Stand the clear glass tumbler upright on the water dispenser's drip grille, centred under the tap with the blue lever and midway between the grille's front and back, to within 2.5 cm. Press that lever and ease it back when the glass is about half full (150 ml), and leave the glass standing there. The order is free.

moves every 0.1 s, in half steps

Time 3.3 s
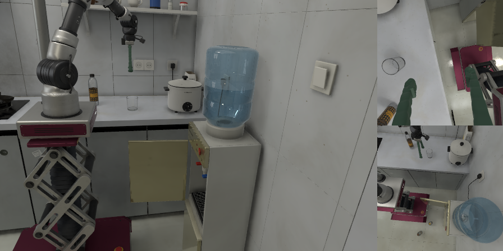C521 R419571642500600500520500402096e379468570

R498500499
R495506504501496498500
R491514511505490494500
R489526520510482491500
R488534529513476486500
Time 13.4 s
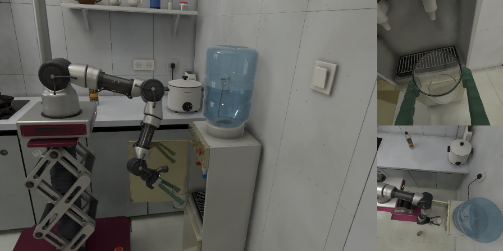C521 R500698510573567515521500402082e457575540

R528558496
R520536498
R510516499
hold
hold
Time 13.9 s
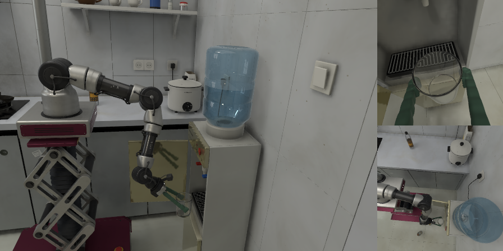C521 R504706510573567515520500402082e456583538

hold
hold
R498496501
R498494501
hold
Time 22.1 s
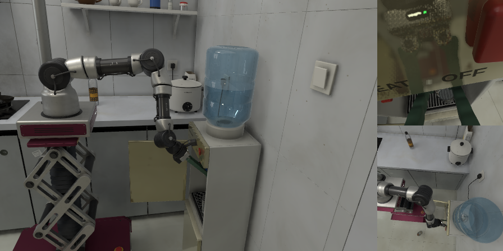C521 R528664514572567516521500402021e457543543

hold
hold
R501498498
hold
hold
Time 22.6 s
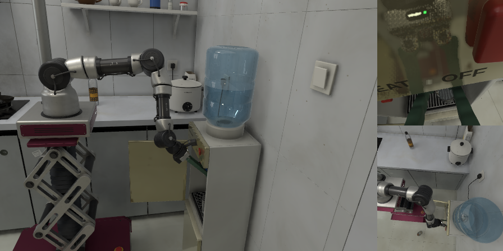C521 R528664514572567516521500402021e457543543

hold
hold
hold
hold
hold
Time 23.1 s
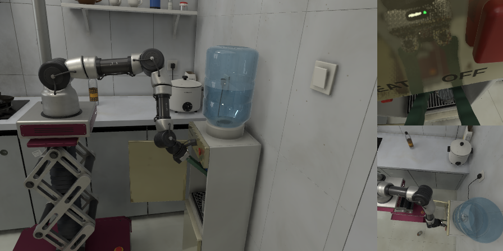C521 R528664514572567515521500402021e457543543

hold
hold
hold
hold
hold
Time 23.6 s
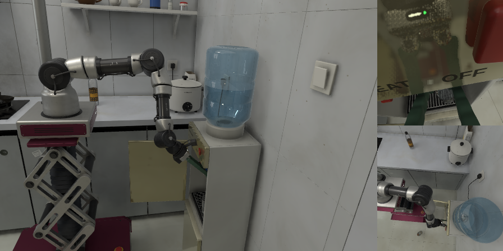C521 R528664514572567515521500402021e457543543

hold
hold
hold
hold
hold
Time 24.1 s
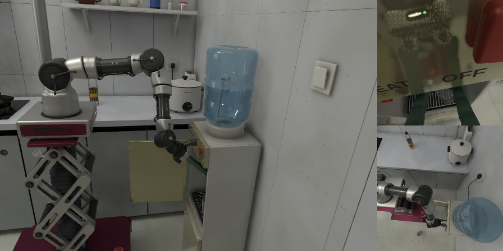C521 R528664514572567515521500402021e457543543

hold
hold
hold
hold
R495506497
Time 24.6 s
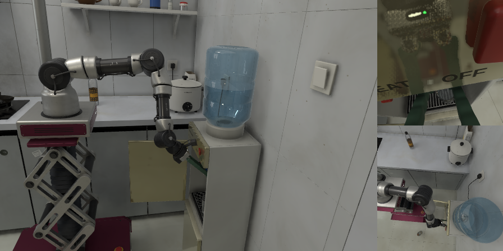C521 R528664514573567515521500402021e457543543

R490512495
R486524494
R488530493
R493530496
R497526497
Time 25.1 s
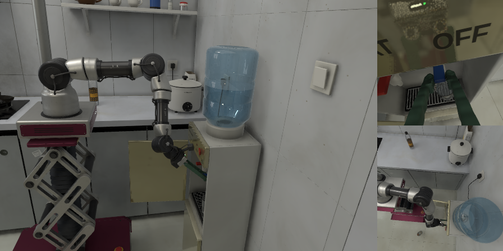C521 R526670514573566516521500402022e458548542

R497514497
hold
hold
hold
R498498501500500500500
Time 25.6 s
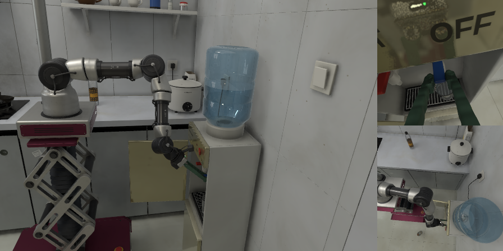C521 R526670514573566516521500402021e458549542

hold
hold
hold
R498498501500500500527
hold
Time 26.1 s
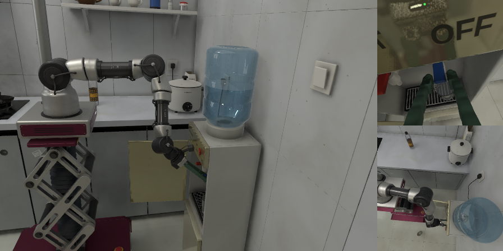C521 R526670514573567516521500402038e458549542

hold
hold
R491500496
R472502491
R450504486500500500513
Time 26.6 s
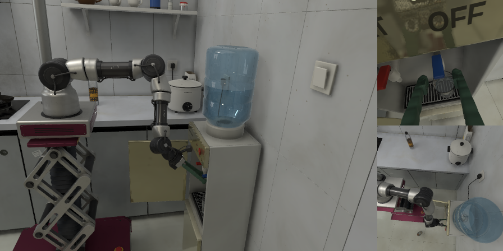C521 R523671513573567515521500402048e458549542

R426498482
R410492478500500500535e501508502
R408486479
R415486481500500500520
R437486485
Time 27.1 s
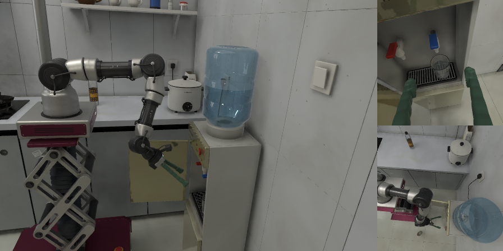C521 R500668508573567515520500402096e458548540

R458490492
R480496495
R493498498
hold
hold
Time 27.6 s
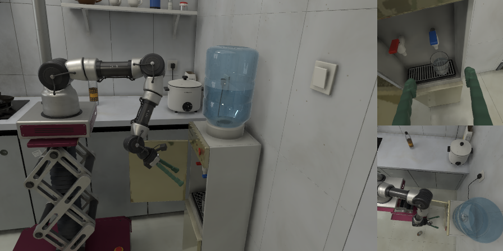C521 R497667507573567515520500402096e458548538

hold
hold
hold
hold
hold
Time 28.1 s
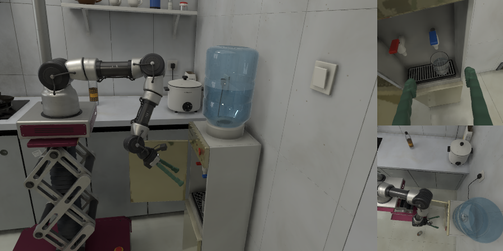C521 R497667507573567515520500402096e458548538

hold
hold
hold
hold
hold
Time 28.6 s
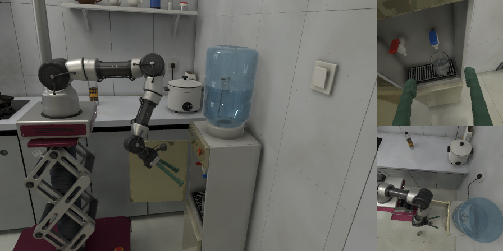C521 R497667507573567515520500402096e458547538

hold
hold
hold
hold
hold
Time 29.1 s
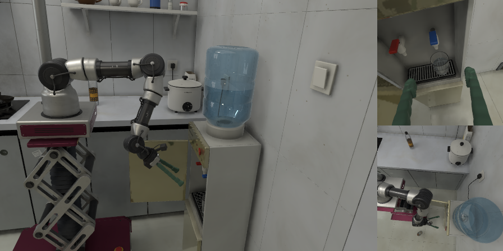C521 R497667507573567515520500402096e458547538

done
